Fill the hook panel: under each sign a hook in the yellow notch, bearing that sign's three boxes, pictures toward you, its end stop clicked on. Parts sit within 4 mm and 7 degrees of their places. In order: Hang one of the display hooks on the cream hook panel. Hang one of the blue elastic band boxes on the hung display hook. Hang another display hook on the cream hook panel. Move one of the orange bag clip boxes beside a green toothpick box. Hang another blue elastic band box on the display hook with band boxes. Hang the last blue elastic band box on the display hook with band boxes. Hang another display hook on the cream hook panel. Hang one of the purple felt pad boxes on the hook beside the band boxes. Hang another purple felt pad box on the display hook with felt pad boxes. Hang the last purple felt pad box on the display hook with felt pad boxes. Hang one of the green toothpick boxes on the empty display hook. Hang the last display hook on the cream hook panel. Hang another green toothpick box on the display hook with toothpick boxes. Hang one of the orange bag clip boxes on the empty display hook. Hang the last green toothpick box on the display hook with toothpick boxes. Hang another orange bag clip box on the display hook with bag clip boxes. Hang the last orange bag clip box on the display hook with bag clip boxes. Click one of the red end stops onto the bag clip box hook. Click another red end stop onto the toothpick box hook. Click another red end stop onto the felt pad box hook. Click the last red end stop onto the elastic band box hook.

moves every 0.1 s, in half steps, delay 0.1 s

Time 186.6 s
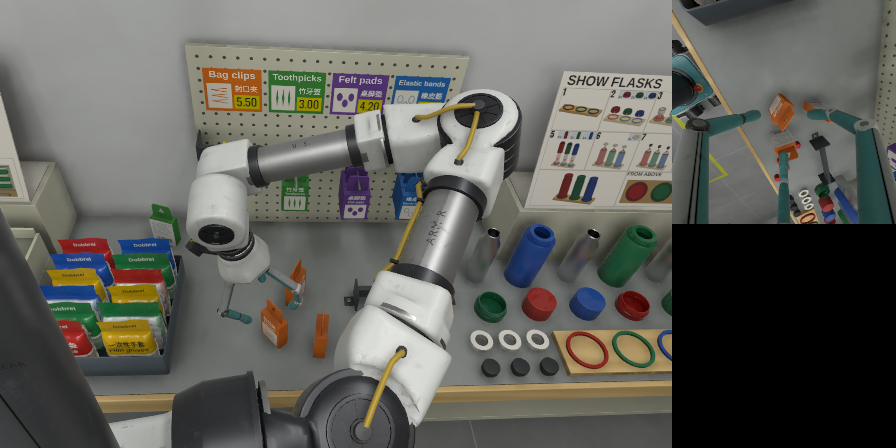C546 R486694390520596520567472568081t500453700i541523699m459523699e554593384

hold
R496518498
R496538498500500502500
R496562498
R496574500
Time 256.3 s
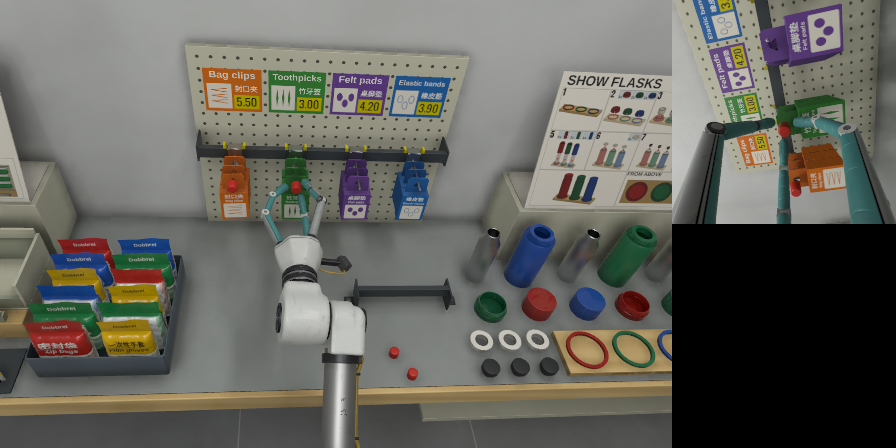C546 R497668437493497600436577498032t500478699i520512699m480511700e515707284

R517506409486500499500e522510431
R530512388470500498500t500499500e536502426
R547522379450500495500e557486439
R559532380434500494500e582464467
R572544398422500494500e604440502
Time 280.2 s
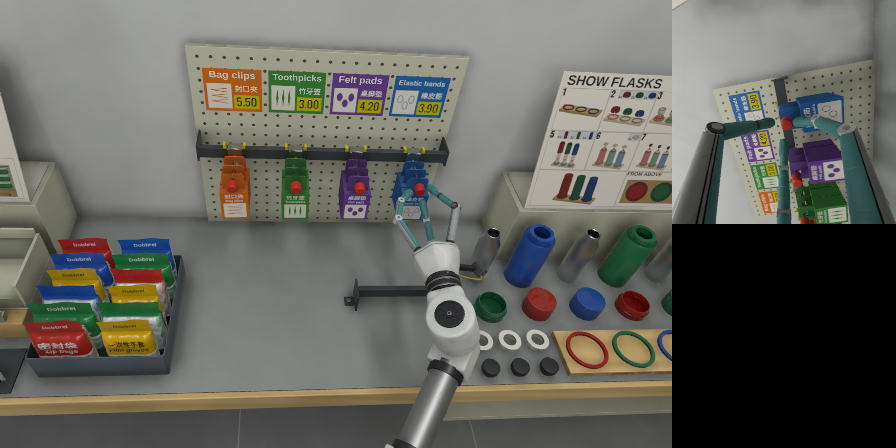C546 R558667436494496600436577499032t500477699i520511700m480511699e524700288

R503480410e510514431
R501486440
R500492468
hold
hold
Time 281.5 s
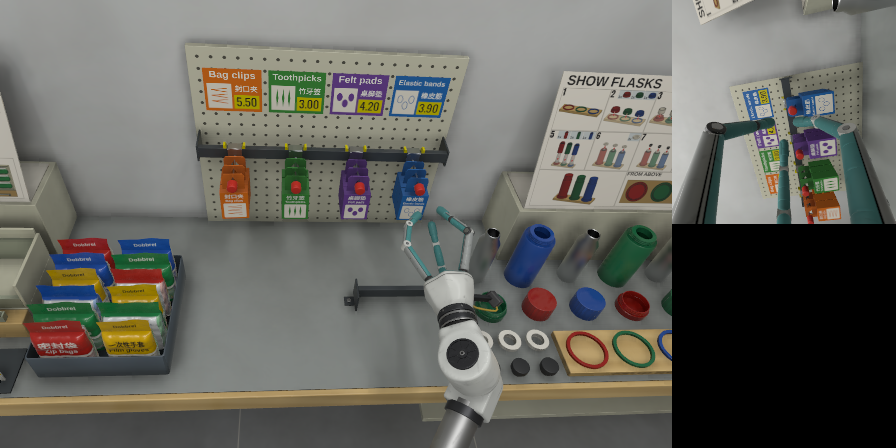C546 R560664419493496600436576498033t500477699i520511700m480511699e527703274

done
